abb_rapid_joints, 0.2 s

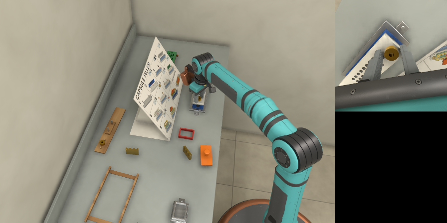R joints 66 7 95 0 77 -18, 331 -613 76, 0 -1 -100, 75 66 0, 34. Base. Camera 550 377 1185, -4 -64 -77, -100 6 1
MoveAbsJ [66.2,7.1,95.1,0.0,77.0,-17.9], vmax, fine, tool0;
g_MoveTo 34.4;
Set_base [0.0,0.0,0.0];

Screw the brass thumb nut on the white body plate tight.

MoveAbsJ [66.3,7.3,94.8,0.0,77.7,-49.9], vmax, fine, tool0;
Set_base [0.0,0.2,0.0];
